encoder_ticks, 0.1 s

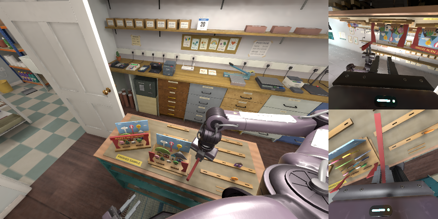R joints 70 82 -88 132 -78 -14 18, 295 -295 197, 0 0 -100, -87 -50 0, 11. L joints -40 17 1 105 -59 25 165, 256 55 149, 45 -89 -1, 89 45 0, 22. Torso joints 894. Base. Head -22 42. Camera 118 -21 776, 69 -28 -66, -38 -93 0
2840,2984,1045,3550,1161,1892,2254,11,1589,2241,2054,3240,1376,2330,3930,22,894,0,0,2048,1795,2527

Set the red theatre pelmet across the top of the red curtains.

2924,2831,978,3494,1141,1899,2612,1,1590,2241,2053,3237,1376,2332,3927,22,895,0,0,2048,1796,2527
